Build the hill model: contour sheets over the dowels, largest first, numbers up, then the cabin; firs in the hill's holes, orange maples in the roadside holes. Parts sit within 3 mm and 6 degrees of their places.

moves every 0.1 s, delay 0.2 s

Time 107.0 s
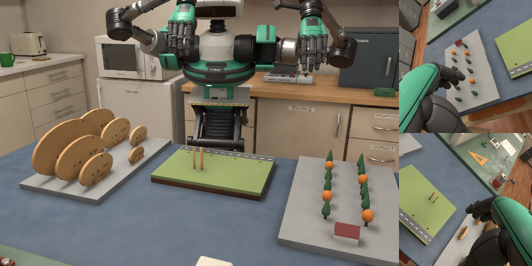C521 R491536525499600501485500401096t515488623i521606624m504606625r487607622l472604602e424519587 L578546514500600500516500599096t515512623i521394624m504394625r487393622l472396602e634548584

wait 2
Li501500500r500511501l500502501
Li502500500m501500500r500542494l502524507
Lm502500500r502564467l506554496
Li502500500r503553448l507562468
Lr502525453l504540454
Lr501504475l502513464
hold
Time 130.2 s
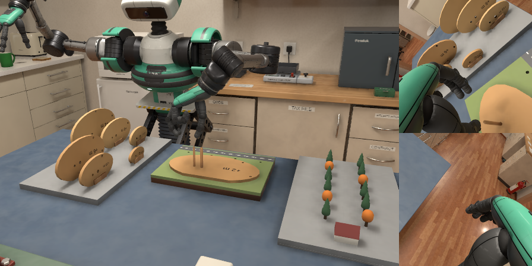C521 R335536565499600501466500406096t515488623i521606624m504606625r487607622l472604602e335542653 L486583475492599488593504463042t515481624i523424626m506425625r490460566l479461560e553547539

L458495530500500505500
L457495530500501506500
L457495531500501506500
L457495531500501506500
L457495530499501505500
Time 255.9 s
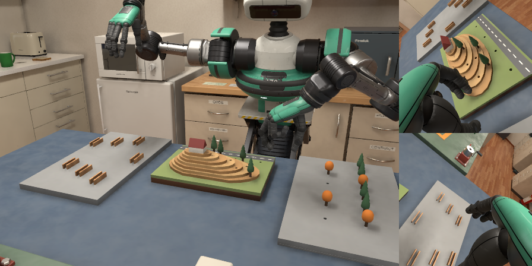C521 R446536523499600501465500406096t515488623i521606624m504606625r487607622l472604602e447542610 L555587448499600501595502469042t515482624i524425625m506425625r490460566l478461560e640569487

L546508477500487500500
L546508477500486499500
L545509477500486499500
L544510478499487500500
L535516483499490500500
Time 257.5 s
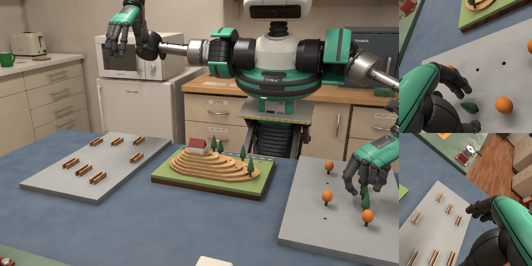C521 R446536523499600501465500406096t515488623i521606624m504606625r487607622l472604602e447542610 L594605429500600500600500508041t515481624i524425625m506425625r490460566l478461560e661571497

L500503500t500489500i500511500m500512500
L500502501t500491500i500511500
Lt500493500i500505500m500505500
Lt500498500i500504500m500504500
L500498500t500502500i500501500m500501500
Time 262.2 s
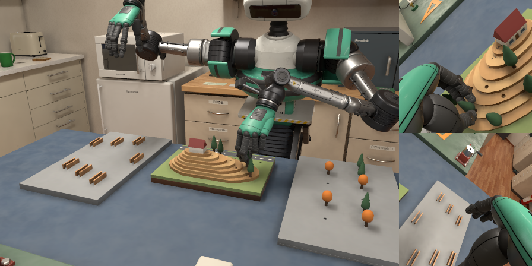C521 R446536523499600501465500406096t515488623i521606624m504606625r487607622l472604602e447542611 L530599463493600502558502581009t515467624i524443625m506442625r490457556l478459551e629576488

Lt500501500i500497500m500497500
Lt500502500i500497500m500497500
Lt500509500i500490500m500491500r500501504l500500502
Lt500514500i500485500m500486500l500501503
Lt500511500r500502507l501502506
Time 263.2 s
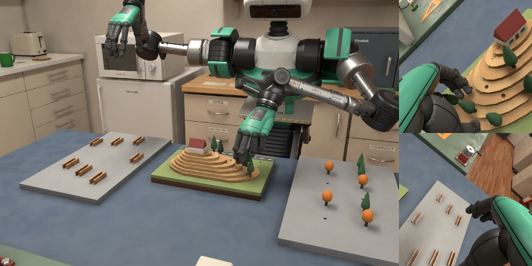C521 R446536523499600501465500406096t515488623i521606624m504606625r487607622l472604602e447542611 L530599463493600502558502581042t515482624i524425625m506425625r490459563l479460557e629577488

L501476500r500500502
L503468499r500501501l500500501
L515471498500503500500
L534484497500507499500e533491502
L548496495500510499500
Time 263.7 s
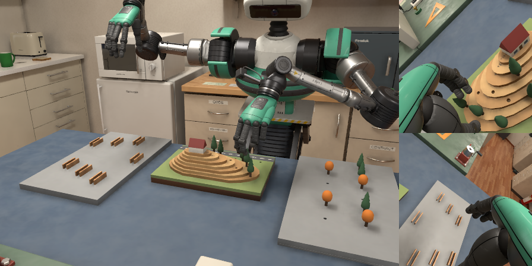C521 R446536523499600501465500406096t515488623i521606624m504606625r487607622l472604602e447542611 L531588463493600502559502581042t515482624i524425625m506425625r490460566l478461559e630572486

L552503494500511499500
L552506494499511499500
L552507494499510499500
L552507494500510499500
L552508494500511499500
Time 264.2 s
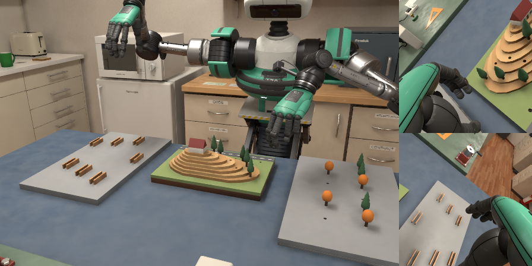C521 R446536523499600501465500406096t515488623i521606624m504606625r487607622l472604602e447542611 L557588460495600501573503568042t515482624i524425625m506425625r490460566l478461560e658570495

L551507494500511499500
L551507494500510498500
L552507494500510498500
L552507494500511499500
L545512495499509499500
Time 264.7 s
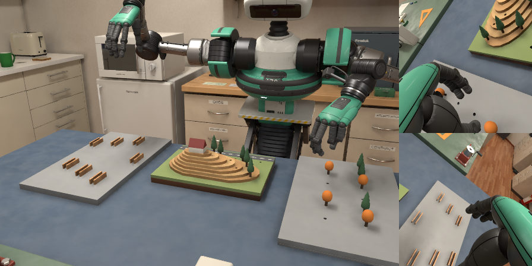C521 R446536523499600501465500406096t515488623i521606624m504606625r487607622l472604602e447542611 L585592457498600501585501553042t515482624i524425625m506425625r490460566l478461560e680559512

L533520496499507499500
L520524498
L508522499501502500500
L502515500
L500507500
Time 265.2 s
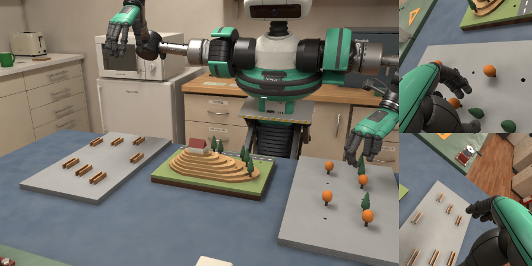C521 R446536523499600501465500406096t515488623i521606624m504606625r487607622l472604602e447542611 L604601454499600500591501542042t515482624i524425625m506425625r490460566l478461560e687551521

hold
hold
L500502500499500500500t500498500i500502500m500502500
L500504500t500492500i500508500m500508500
L500504501499499499500t500489500i500511500m500512500
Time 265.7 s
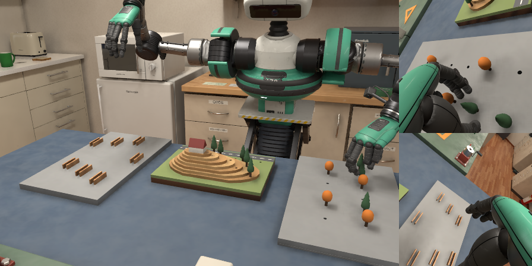C521 R446536523499600501465500406096t515488623i521606624m504606625r487607622l472604602e447542611 L604604454499600500591501541042t515482624i524425625m506425625r490460566l478461560e687551521

L500504501t500489500i500512500m500512500
Lt500490500i500510500m500511500
Lt500492500i500505500m500505500
Lt500498500i500504500m500503500
L500499500t500501500i500501500
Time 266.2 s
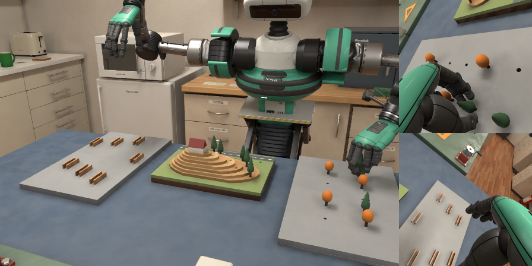C521 R446536523499600501465500406096t515488623i521606624m504606625r487607622l472604602e447542611 L604606455500600499591501542013t515468624i524439625m506440625r490460566l478461560e687551521

L500492500t501497499i499504499m500504499r500500499l501500499
L499483501t501490497i499505498m500506497r500500497l501500497
L493477502500497500500t501487496i499506498m500506497
L485476503500492500500r500500497
L474483505500488500500t501487496i499507498m500506498r500500497l500500498
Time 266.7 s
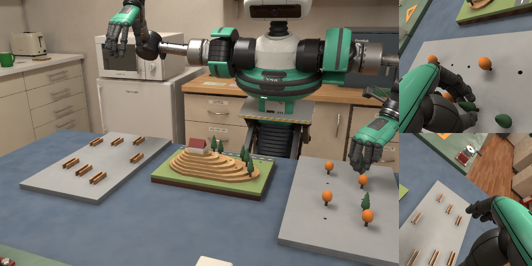C521 R446536523499600501465500406096t515488623i521606624m504606625r487607622l472604602e447542611 L603601455500600499591501542010t515467624i524442625m506442625r490460564l479461558e687550521

L466490507500484500500l500500498
L462493508500482500500r500500497l501499498e482522476
L462493508500482500500i498506498r500500497l501499498
L462493508500482500500
L461493508500481500500r500499498l500500498
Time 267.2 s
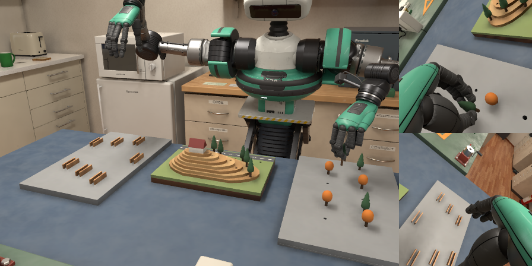C521 R446536523499600501465500406096t515488623i521606624m504606625r487607622l472604602e447542610 L587594458500600499576501565009t515467624i524442625m506442625r490460560l479460555e679561511

L461493508500481500500
L462493508500482501500
L462494508500482500500r499499498l500499499
L462494509500482500500
L462493509500482500500
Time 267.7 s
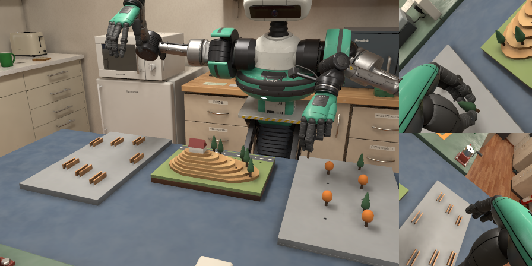C521 R446536523499600501465500406096t515488623i521606624m504606625r487607622l472604602e447542610 L566590463499600500549500587009t515467624i524442625m506442625r491459558l479460552e656572494

L462493508500482500500r500498499l500499499
L461494508500482500500e446493486
L461494509500483500500e449482488
L462493509500483500500e452475490
L463494508500482500500e451474494
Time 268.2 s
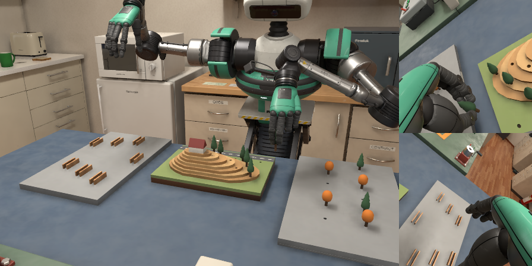C521 R446536523499600501465500406096t515488623i521606624m504606625r487607622l472604602e447542610 L545587467499600501517500599009t515467624i523442625m506442625r490457556l478458551e626570485

L462494508500482500500e453468498
L463496508500483500500e456463502
L468505507500485500500e463470505
L475515506500488500500e472482506
L487519503500494501500e485490504
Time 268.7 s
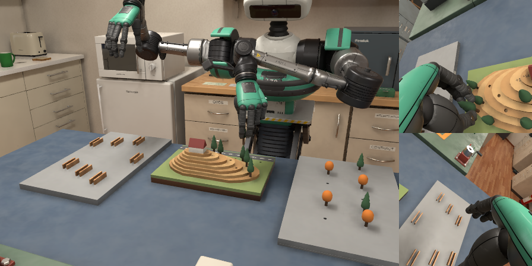C521 R446536523499600501465500406096t515488623i521606624m504606625r487607622l472604602e447542610 L524585472500600501484499599009t515467624i523442625m506442625r490457556l478458551e601553485

L496517500e499493500
L501510500e502494499
L501504500500500500500e502495499
L500500500e500496500
hold
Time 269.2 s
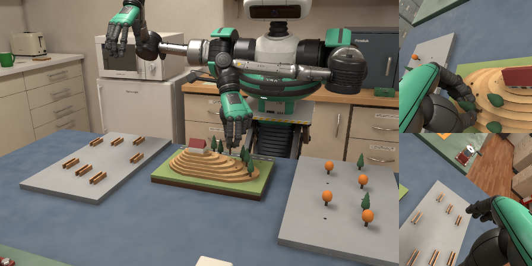C521 R446536523499600501465500406096t515488623i521606624m504606625r487607622l472604602e447542610 L519593473499600501476499597009t515467624i523442625m506442625r490457556l478458551e598549486

hold
hold
hold
L500502500499500501500
L500504499498500501500e501495500
L501504499e501492500
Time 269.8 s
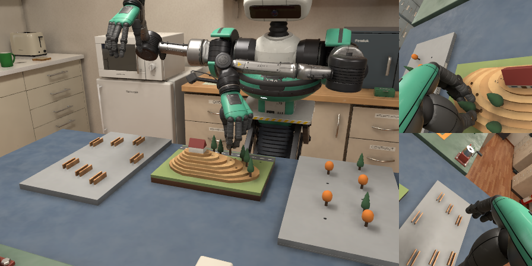C521 R446536523499600501465500406096t515488623i521606624m504606625r487607622l472604602e447542610 L519593473499600500476500597009t515467624i523442625m506442625r490457556l478458551e598549486

L501503500e501493500
L500504501e500495500
L500504500e500494500
L500504500e500494500
L500504500e501496500
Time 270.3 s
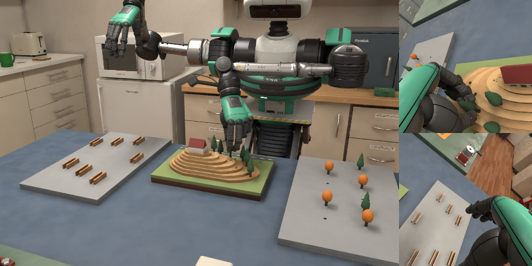C521 R446536523499600501465500406096t515488623i521606624m504606625r487607622l472604602e447542610 L519596473499600499476501597009t515467624i524442625m506442625r490457556l478458551e599545486

L500502500e501498500
L500501500e500499500
hold
hold
hold
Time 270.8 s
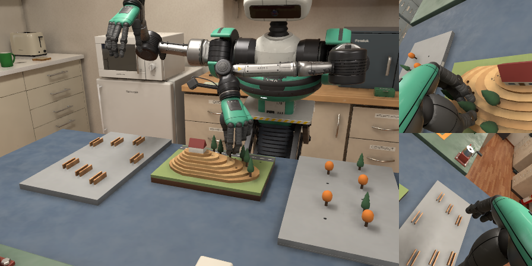C521 R446536523499600501465500406096t515488623i521606624m504606625r487607622l472604602e447542610 L519597472499600499476501597009t515467624i523442625m506442625r490457556l478458551e598544486

L501500500t500493498i500503499m500503499
Lt499500500i500501500m500501500
Lt500501500i500499500m500499500
Lt500502500i499498500m500498500
Lt500502500i500497500m500497500
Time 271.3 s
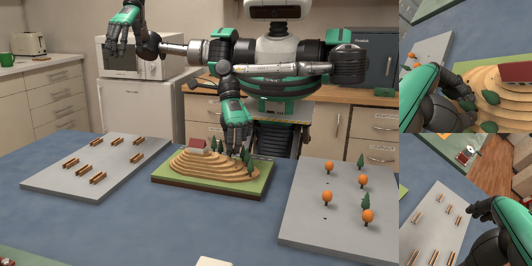C521 R446536523499600501465500406096t515488623i521606624m504606625r487607622l472604602e447542610 L519597472499600499476501597011t515468624i524442625m506442626r490457556l478458551e599544486

Lt500502500i500497500m500497500
Lt500508500i500490500m500490500r500501504l500502502
Lt500513500i500486500m500485500l500501503
Lt500510500r500502507l501502506
Ll500500504
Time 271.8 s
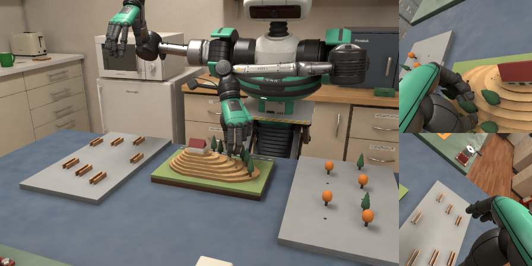C521 R446536523499600501465500406096t515488623i521606624m504606625r487607622l472604602e447542610 L519598472499600499476501597029t515476624i524432625m507432626r490458559l478459553e599544486

Lt500502500r500500503l500501502
Li500499500r500500502l500500502
Lr500500502
hold
L500495500r500500502l500500501
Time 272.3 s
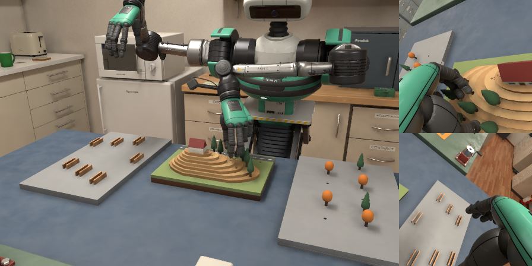C521 R446536523499600501465500406096t515488623i521606624m504606625r487607622l472604602e447542610 L519598472499600499476501597042t515482624i524425625m507424626r490459564l478460558e599544486

L500486500r500501501
L503478498500501500500
L508475494500504500500l501501501
L516480488500509500500
L526492480500515500500e541494492
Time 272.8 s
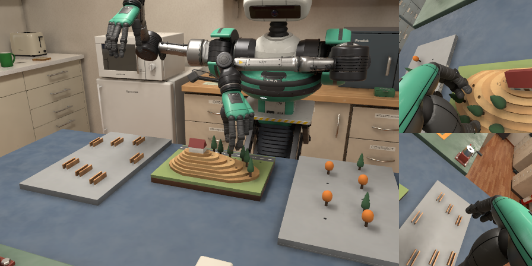C521 R446536523499600501465500406096t515488623i521606624m504606625r487607622l472604602e447542610 L521589471498600499478501598042t515482624i524425625m507424626r490460566l478460559e601541485

L531501475500518500500e549497493
L533503474500518500500
L533504475500518500500
L532504475500518500500
L532503474500518500500
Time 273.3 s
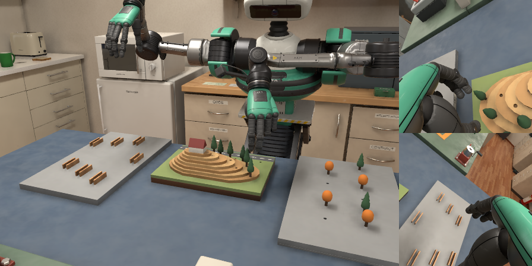C521 R446536523499600501465500406096t515488623i521606624m504606625r487607622l472604602e447542610 L537589458498600499510501600042t515482624i524425625m507424626r490460566l479461559e626540482

L533503474500518500500e544504509
L533504475500519500500e540504511
L532504475500519500500e538505513
L532503474500518500500
L532503474500518500500
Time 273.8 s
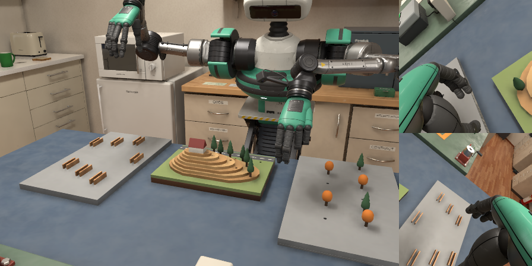C521 R446536523499600501465500406096t515488623i521606624m504606625r487607622l472604602e447542610 L554591444498600499544501590042t515482624i524425625m506424626r490460566l479461559e650543487

L532503474500518500500
L533504474500518500500
L533504475500519500500
L532503475500519500500
L532503474500519500500
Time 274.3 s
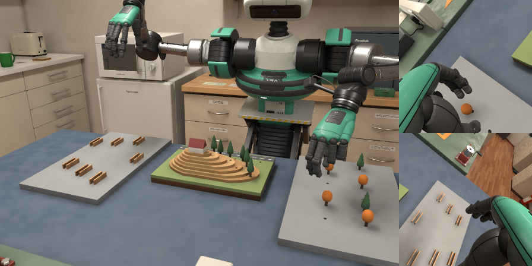C521 R446536523499600501465500406096t515488623i521606624m504606625r487607622l472604602e447542610 L572593430498600500572501570042t515482624i524425625m506424626r490460566l479461559e661547493

L532504474500519500500
L529509477499517499500e496504498
L522517483499513499500
L514521490500508500500
L506522496
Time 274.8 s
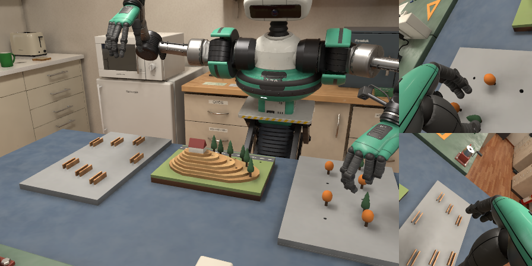C521 R446536523499600501465500406096t515488623i521606624m504606625r487607622l472604602e447542611 L588597417499600500590501544042t515482624i524425625m506424626r490460566l479461559e660550493

L501516499
L500507500
hold
hold
hold
